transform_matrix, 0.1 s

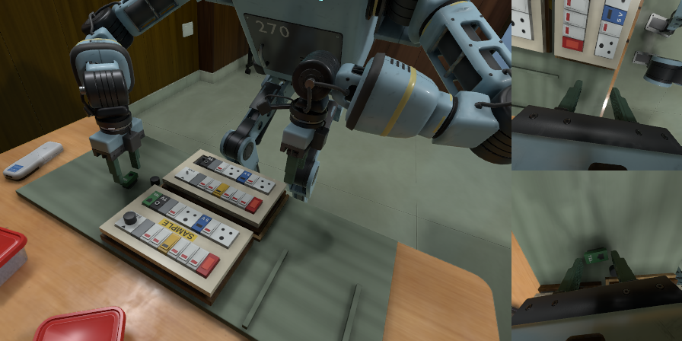R 521 -217 62, 0 0 -100, -99 -15 0, 52. L 388 153 144, 0 0 -100, -100 0 0, 52. Base. Camera 869 272 519, -72 -31 -62, -47 88 9
right matrix: 0.146 -0.989 -0.002 0.521 -0.989 -0.146 -0.001 -0.217 0.001 0.002 -1.000 0.062; gripper: 0.052
left matrix: -0.003 -1.000 -0.004 0.388 -1.000 0.003 0.000 0.153 0.000 0.004 -1.000 0.144; gripper: 0.052
base: 0.000 0.000 0.000

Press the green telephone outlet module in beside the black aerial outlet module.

right matrix: 0.150 -0.989 -0.001 0.521 -0.989 -0.150 -0.001 -0.217 0.001 0.002 -1.000 0.056
